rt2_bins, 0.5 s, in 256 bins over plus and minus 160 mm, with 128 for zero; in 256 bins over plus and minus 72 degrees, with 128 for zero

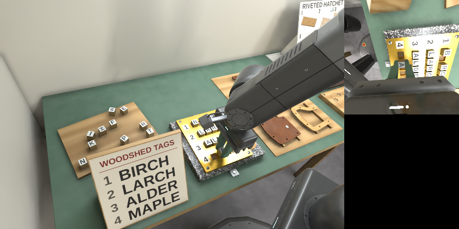R 370 0 57, 0 0 -100, 90 -43 0, 17. Base. Camera 300 381 554, 37 -57 -74, -76 -64 10

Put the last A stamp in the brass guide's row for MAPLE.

0 128 128 124 128 128 128 193 128 128 128
